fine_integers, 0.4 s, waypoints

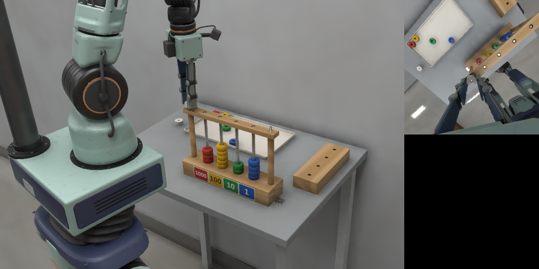R 355 127 226, -1 0 -100, -29 -96 0, 26. Base. Camera -379 -819 781, 55 68 -49, 75 -66 -7
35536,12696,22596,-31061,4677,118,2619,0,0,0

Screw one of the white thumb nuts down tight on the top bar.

35680,12681,22489,-26406,17033,79,1535,-4,-19,-1
